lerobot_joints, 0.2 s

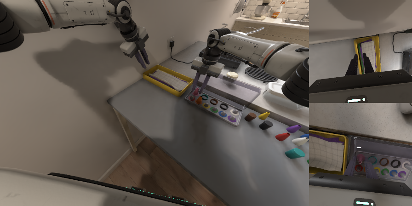R joints 96 9 -105 38 -75 86 -122, 633 -149 38, 0 0 -100, -50 -87 0, 32. L joints 114 25 -117 65 -67 60 -86, 679 159 141, 39 -19 -90, 77 -46 43, 20. Torso joints 337. Base. Head 10 48. Camera 148 14 424, 66 12 -74, 17 -98 0
{"right_j1.pos": 96.3, "right_j2.pos": 9.1, "right_j3.pos": -105.0, "right_j4.pos": 38.0, "right_j5.pos": -75.0, "right_j6.pos": 86.2, "right_j7.pos": -122.4, "right_grip.pos": 25, "left_j1.pos": 113.9, "left_j2.pos": 25.2, "left_j3.pos": -117.2, "left_j4.pos": 64.8, "left_j5.pos": -67.1, "left_j6.pos": 59.7, "left_j7.pos": -86.0, "left_grip.pos": 16, "t1.pos": 337.0, "forward.pos": 0.0, "left.pos": 0.0, "turn_left.pos": 0.0, "pan.pos": 10.0, "tilt.pos": 48.0}

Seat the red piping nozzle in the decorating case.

{"right_j1.pos": 98.3, "right_j2.pos": 10.2, "right_j3.pos": -104.5, "right_j4.pos": 39.3, "right_j5.pos": -74.7, "right_j6.pos": 88.0, "right_j7.pos": -122.1, "right_grip.pos": 25, "left_j1.pos": 113.9, "left_j2.pos": 25.2, "left_j3.pos": -117.2, "left_j4.pos": 64.8, "left_j5.pos": -67.2, "left_j6.pos": 59.7, "left_j7.pos": -86.0, "left_grip.pos": 16, "t1.pos": 337.0, "forward.pos": 0.0, "left.pos": -0.1, "turn_left.pos": 0.0, "pan.pos": 10.0, "tilt.pos": 48.0}
